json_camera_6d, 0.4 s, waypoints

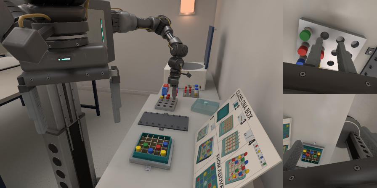R -103 43 288, 3 92 39, -97 11 -19, 110. L 216 3 1122, 2 92 39, -27 38 -88, 28. Base. Camera 1391, -3 -92 -39
{"right": {"position": [-0.103, 0.043, 0.288], "rotation": [0.220, 0.379, -0.899, -0.975, 0.115, -0.190], "gripper": 0.110}, "left": {"position": [0.216, 0.003, 1.122], "rotation": [0.962, 0.085, -0.259, -0.272, 0.383, -0.883], "gripper": 0.028}, "base": [0.000, 0.000, 0.000]}

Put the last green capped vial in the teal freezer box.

{"right": {"position": [-0.103, 0.043, 0.288], "rotation": [0.220, 0.378, -0.899, -0.975, 0.115, -0.190], "gripper": 0.110}, "left": {"position": [0.228, -0.015, 1.168], "rotation": [0.962, 0.084, -0.259, -0.272, 0.385, -0.882], "gripper": 0.028}, "base": [0.000, 0.000, 0.000]}
